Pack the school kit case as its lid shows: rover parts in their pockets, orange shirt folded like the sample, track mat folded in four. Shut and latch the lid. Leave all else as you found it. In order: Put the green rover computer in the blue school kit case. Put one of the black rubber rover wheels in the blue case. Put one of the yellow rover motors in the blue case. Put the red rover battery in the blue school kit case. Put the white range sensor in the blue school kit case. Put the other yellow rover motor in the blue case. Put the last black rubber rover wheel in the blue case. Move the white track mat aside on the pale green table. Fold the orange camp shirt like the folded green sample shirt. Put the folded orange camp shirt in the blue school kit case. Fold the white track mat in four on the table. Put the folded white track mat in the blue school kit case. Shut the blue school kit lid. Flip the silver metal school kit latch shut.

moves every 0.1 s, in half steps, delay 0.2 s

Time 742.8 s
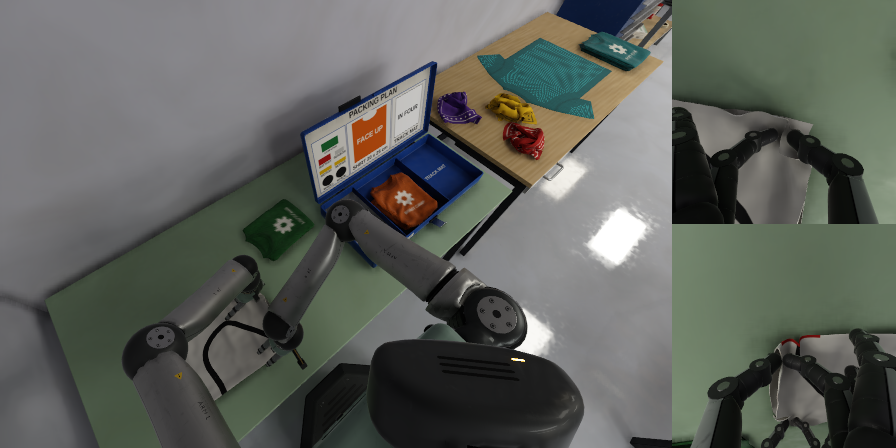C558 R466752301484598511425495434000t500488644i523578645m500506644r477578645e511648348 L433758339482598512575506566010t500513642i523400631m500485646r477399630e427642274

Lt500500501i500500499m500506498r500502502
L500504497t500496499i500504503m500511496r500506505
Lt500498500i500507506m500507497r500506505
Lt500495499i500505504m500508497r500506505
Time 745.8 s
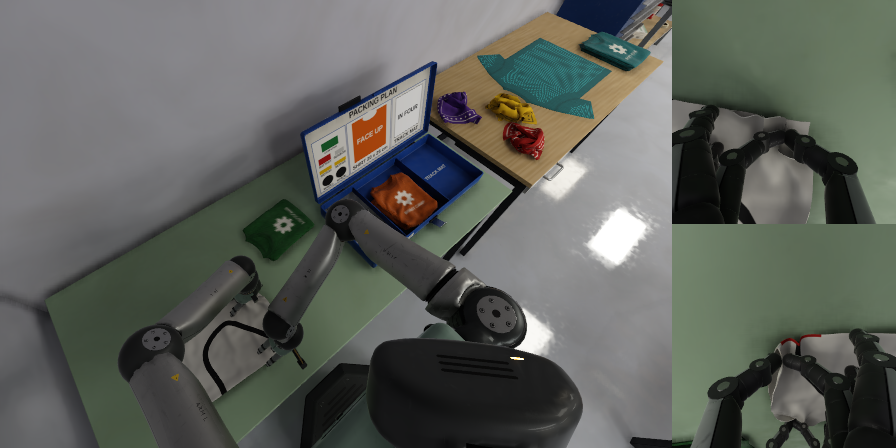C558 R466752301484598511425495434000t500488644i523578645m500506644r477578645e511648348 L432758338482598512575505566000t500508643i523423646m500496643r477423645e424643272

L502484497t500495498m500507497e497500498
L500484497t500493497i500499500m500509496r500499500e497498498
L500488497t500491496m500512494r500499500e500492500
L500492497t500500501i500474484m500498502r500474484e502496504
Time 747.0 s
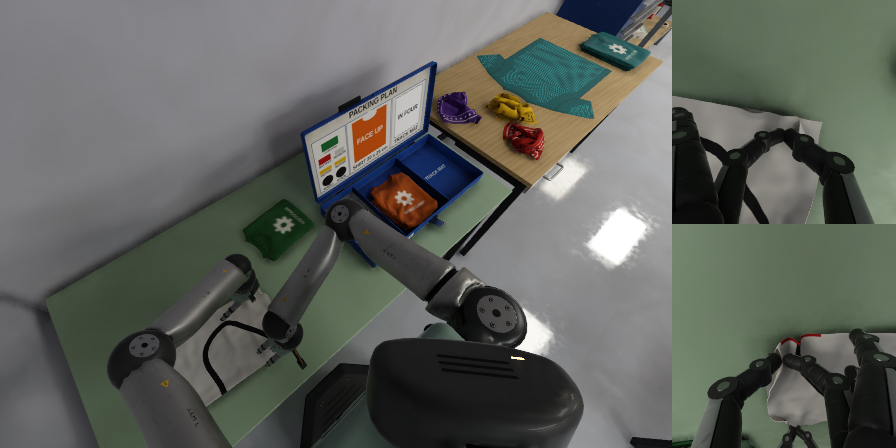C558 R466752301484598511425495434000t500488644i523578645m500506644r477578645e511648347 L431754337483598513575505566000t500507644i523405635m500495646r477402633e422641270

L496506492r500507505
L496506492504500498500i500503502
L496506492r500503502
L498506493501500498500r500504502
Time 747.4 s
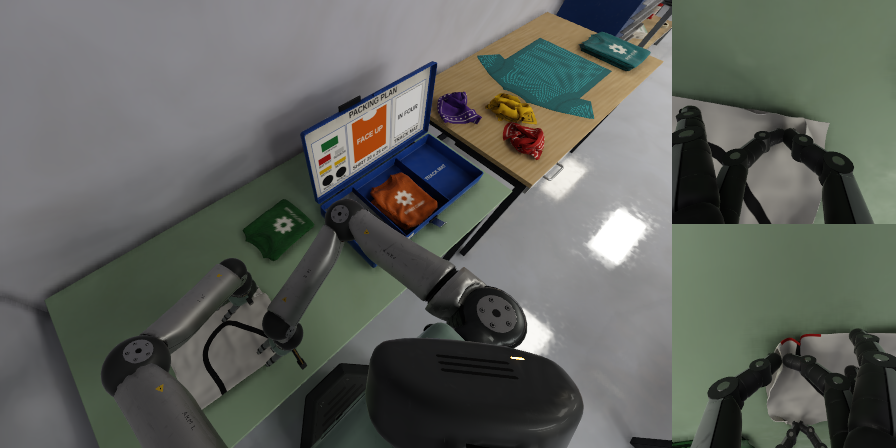C558 R466752301484598511425495434000t500488644i523578645m500506644r477578645e511648347 L430756336485598514575502566000t500507644i523409639m500495646r477409639e420642267

Li500501501
L501500498i500502501r500503502
Li500501501r500504502
L501498498
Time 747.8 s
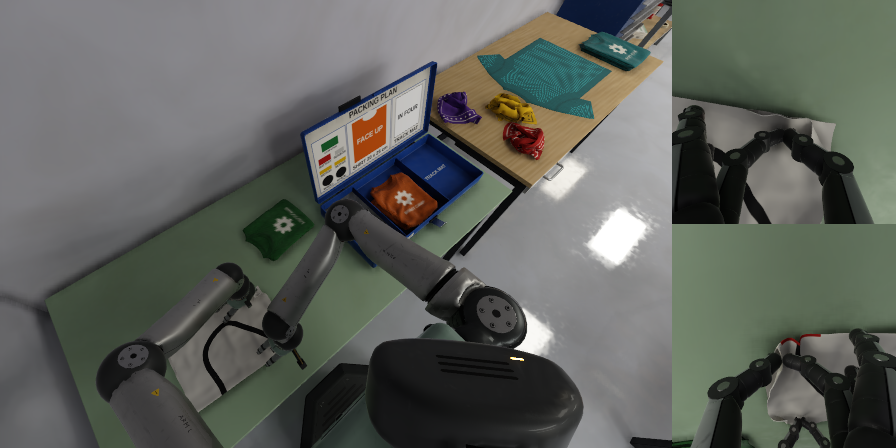C558 R466752301484598511425495434000t500488644i523578645m500506644r477578645e511648347 L429757335486598515575501566000t500507644i523411640m500495646r477414641e419643266

Lr500502501
L501500498r500503501
hold
L501500498
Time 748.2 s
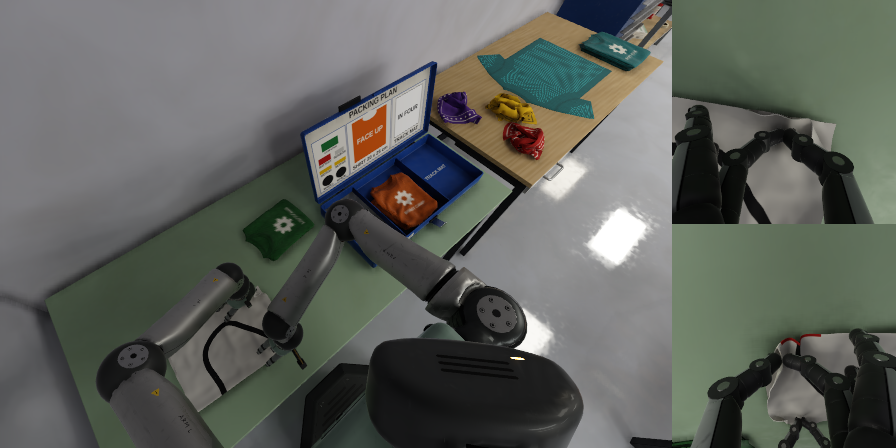C558 R466752301484598511425495434000t500488644i523578645m500506644r477578645e511648347 L429757335486598515575501566000t500507644i523413642m500495646r477418643e419643266

L500500500r500503501
hold
L503498500t500484491i500497498m500525485r500501500
L504496501t500490495i500493495m500517491r500492496
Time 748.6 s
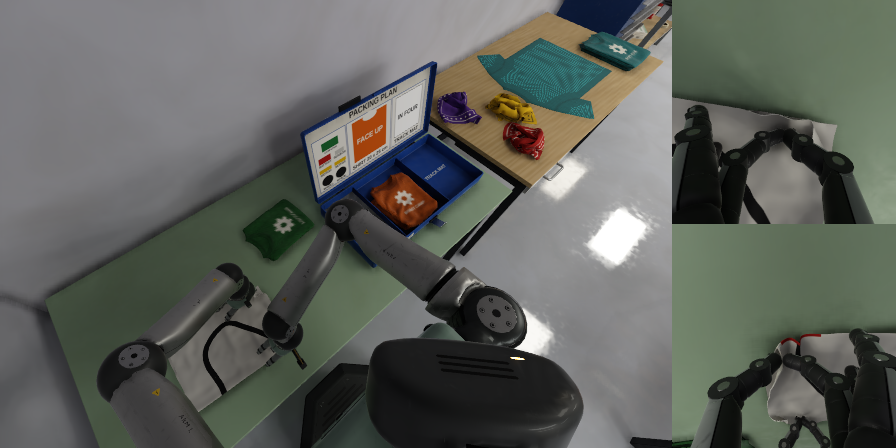C558 R466752301484598511425495434000t500488644i523578645m500506644r477578645e511648347 L429758335486598515575501566000t500507644i523413641m500495646r477422645e419643266

L506496502t500498499i500493495m500504498r500483490
L508496503t500507501i500488490m500493501r500483489
L506496502t500503501i500489491m500496501r500484489
L506496502t500505500m500494500r500489492
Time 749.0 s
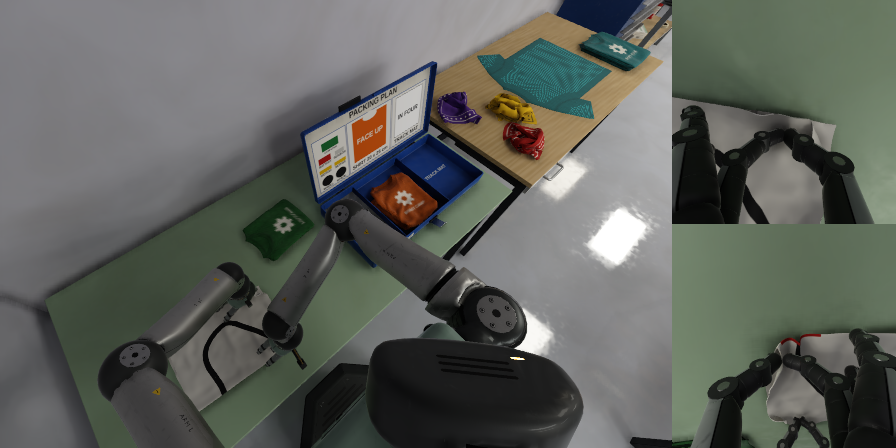C558 R466752301484598511425495434000t500488644i523578645m500506644r477578645e511648347 L430757336486598515575501566000t500509645i523408638m500493646r477408637e420643267

L506498502t500502500m500498500
L506498502t500505500i500494495m500495500
L506498502t500502500i500494495m500498500
L508498503t500505500i500496496m500495500
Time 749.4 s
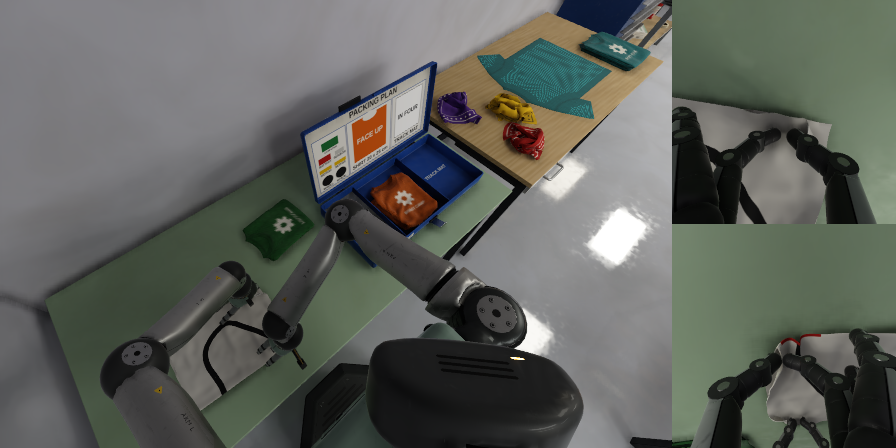C558 R466752301484598511425495434000t500488644i523578645m500506644r477578645e511648347 L430757336486598515575501566007t500513645i523402633m500488647r477397629e420643268

L508498503t500502500i500497498m500498500
L506498502t500505500m500496500
L506498502t500502500m500498500
L506498502t500505500m500495500
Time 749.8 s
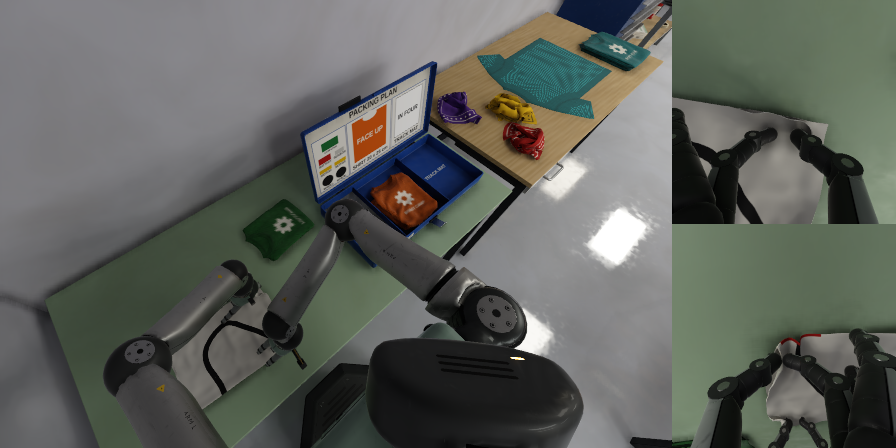C558 R466752301484598511425495434000t500488644i523578645m500506644r477578645e511648347 L431757337486598515575501566015t500517645i523397629m500485647r477397629e421643268

L505498504t500502500m500498500
L505498504t500505500m500496500
L506498502t500502500m500498500
L506498502t500505500m500495500
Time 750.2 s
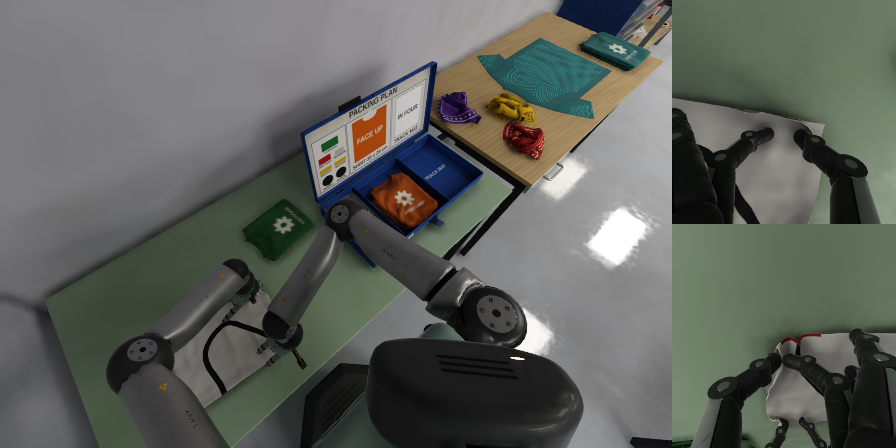C558 R466752301484598511425495434000t500488644i523578645m500506644r477578645e511648347 L432757338486598515575501566022t500520645i523398630m500481647r477397629e422643269

L506498502t500502500m500498500
L506498502t500505500m500496500
L505498504t500502500m500499500
L505498504t500505500m500496500
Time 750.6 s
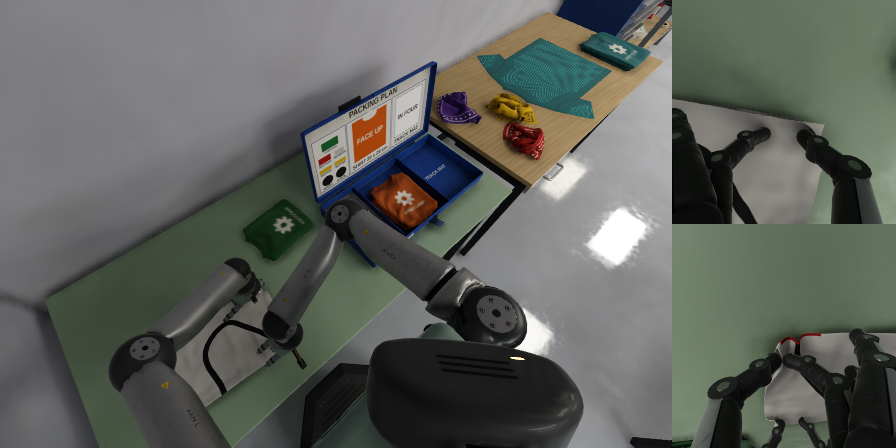C558 R466752301484598511425495434000t500488644i523578645m500506644r477578645e511648347 L433757339486598515575501566029t500524645i523398630m500477647r477397629e422644270

L506498502t500502500m500498500
L506498502t500505500m500495500
L506498502t500502500m500498500
L506498502t500505500m500496500
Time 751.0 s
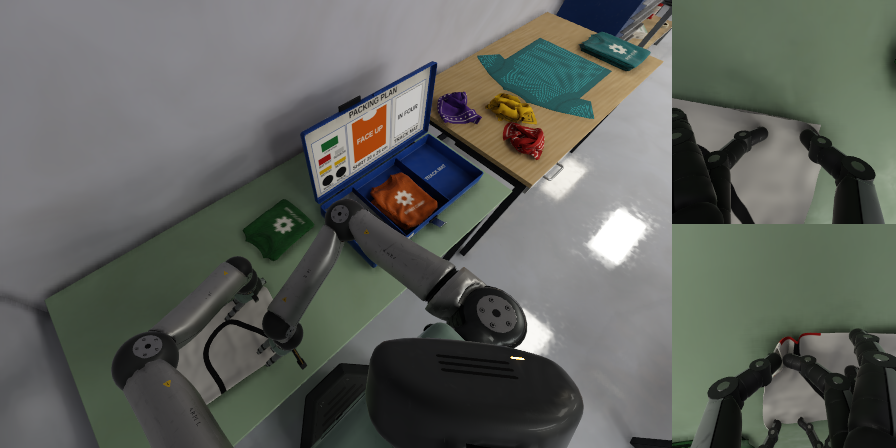C558 R466752301484598511425495434000t500488644i523578645m500506644r477578645e511648347 L434757340486598515575501566036t500528645i523398630m500474647r477397629e423644271

L506498502t500502500m500499500
L506498502t500505500m500496500
L506498502t500507500m500493500
Lt500510500m500490500
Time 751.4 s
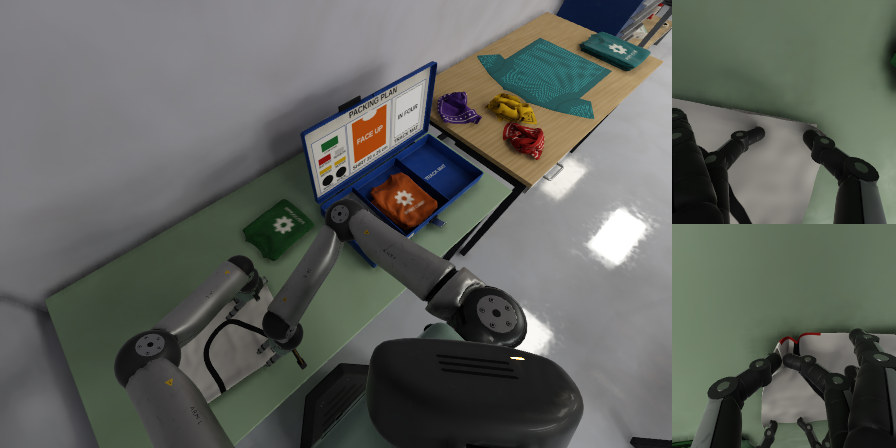C558 R466752301484598511425495434000t500488644i523578645m500506644r477578645e511648347 L435757341486598515575501566043t500531645i523398630m500470647r477397629e424644271

Lt500511500m500489500
hold
hold
hold
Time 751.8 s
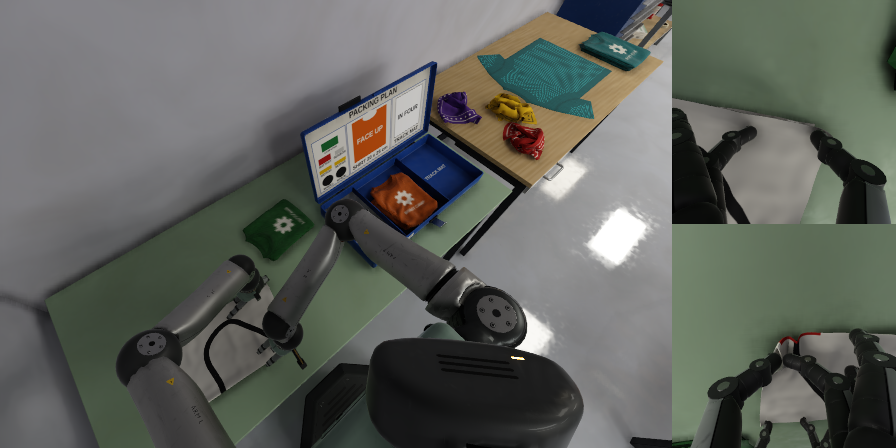C558 R466752301484598511425495434000t500488644i523578645m500506644r477578645e511648347 L435757341486598515575501566065t500542645i523398630m500459647r477397629e424644272

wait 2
L504498501t500498500m500502500
L506498502501500498500t500494500m500506500
L506498502t500491500m500509500
L506498502t500489500m500511500
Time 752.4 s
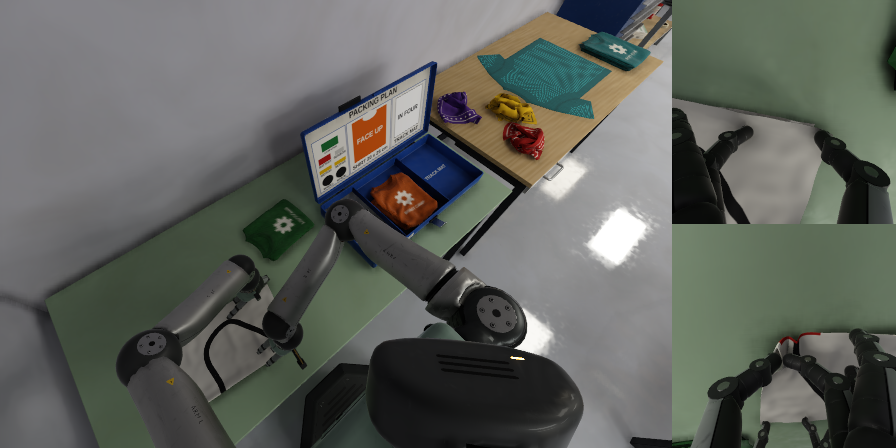C558 R466752301484598511425495434000t500488644i523578645m500506644r477578645e511648347 L436757341486598515575501566067t500543645i523398630m500458647r477397629e424644272

L508498503t500488500m500511500
L506498502501500498500t500488500m500512500
L506498502t500497499m500504499
L506500502t500491498i500501501m500513497r500502502
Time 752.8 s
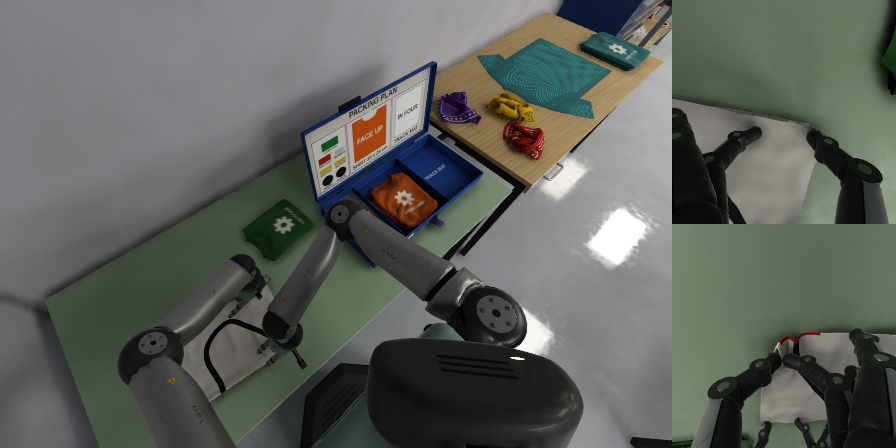C558 R466752301484598511425495434000t500488644i523578645m500506644r477578645e511648347 L437757342487598516575500566043t500531645i523398630m500471647r477397629e425644272

L506498502t500497500i500499499m500502500r500501500
L506498502t500496501m500502501
L506498502501502498500t500494499i500500499m500508498r500501500
L507498500t500499500i500498498m500500501r500497497
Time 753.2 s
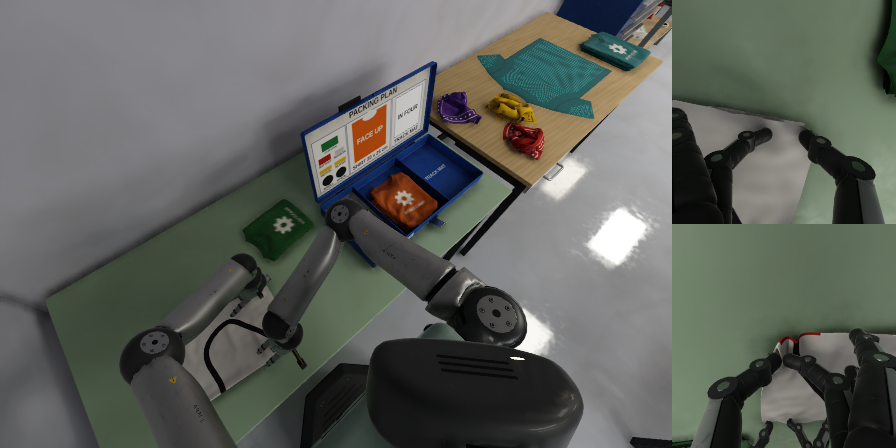C558 R466752301484598511425495434000t500488644i523578645m500506644r477578645e511648347 L438757343487598516575499566028t500525645i523399631m500479646r477399631e425645273

L506498502i500497497m500498501r500498498
L506498502r500495496
L506498502501500498500t500501500m500498500
L507498500i500497497r500496496
